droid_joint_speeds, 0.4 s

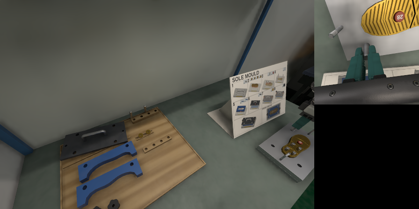R joints 111 93 -113 81 97 -68 -26, 435 -609 74, 0 0 -100, 11 99 0, 12. Torso joints 462. Base. Head -35 42. Camera 511 147 540, 61 -42 -67, -57 -82 0

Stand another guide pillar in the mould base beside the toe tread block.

[0.00, -0.01, 0.01, -0.02, 0.02, -0.01, -0.02, 0.76, 0.002, 0.000, -0.001, -0.001, 0.00, 0.00]
